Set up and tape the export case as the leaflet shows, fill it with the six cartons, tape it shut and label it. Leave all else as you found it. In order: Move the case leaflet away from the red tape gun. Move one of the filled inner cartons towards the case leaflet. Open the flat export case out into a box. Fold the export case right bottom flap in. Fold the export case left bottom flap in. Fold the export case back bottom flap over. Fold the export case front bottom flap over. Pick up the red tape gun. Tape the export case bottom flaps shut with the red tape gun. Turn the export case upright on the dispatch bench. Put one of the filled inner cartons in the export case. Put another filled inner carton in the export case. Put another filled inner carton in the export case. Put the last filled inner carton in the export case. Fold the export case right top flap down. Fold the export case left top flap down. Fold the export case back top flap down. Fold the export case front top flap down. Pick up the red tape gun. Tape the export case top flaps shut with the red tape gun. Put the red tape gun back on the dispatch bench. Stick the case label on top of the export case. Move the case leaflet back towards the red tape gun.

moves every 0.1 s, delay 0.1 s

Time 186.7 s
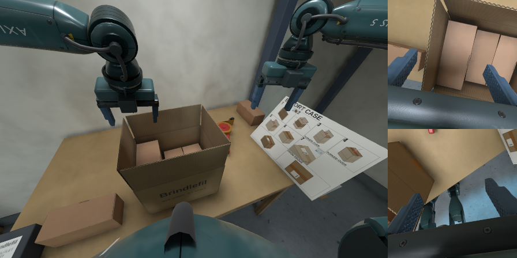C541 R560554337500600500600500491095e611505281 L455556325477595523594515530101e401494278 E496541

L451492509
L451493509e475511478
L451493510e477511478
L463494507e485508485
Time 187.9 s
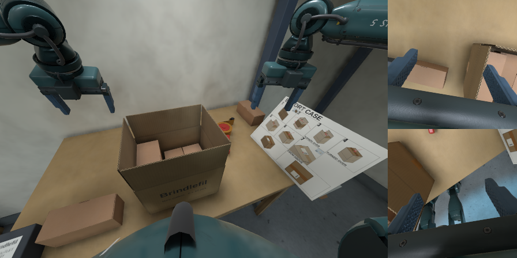C541 R560554337500600500600500491095e611505281 L424552331477595523594516529101e383502265 E496541

B499490512
B498486517
B498483522
B498480526
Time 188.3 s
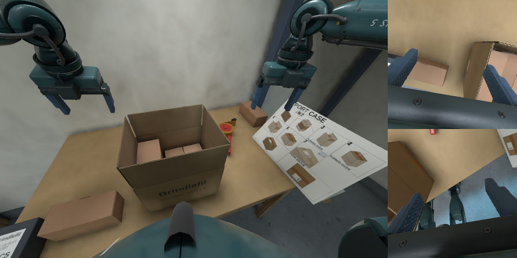C541 R560554337500600500600500491095e610505280 L424552331477595523594516529101e383502266 E496541

B498477529
B497474533
B497471537
B497468541
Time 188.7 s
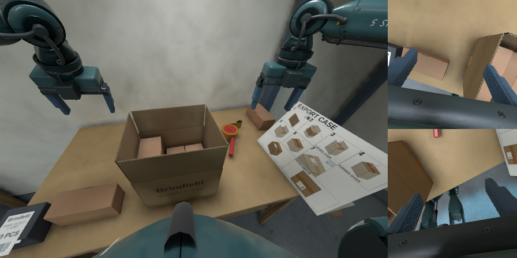C541 R560554337500600500600500491095e610505280 L424552331477595523594516529101e382502266 E496541

B497466544
B497464546
B497463547
B497461549
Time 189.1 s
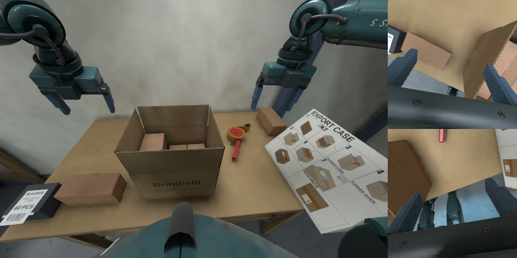C541 R560554337500600500600500491095e611505281 L424552331477595523594516529101e383502264 E496541

B496460550
B496460551
B497460552
B497460552
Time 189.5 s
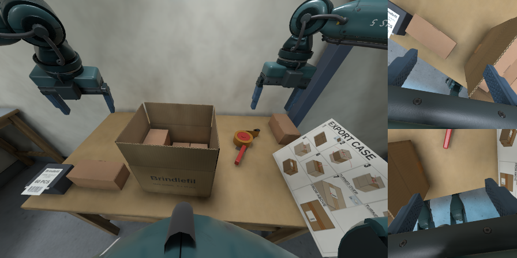C541 R560554338500600500600500491095e610505279 L424552331477595523594516529101e382502267 E496541

B497461550
B496462548
B497463547
B497465545
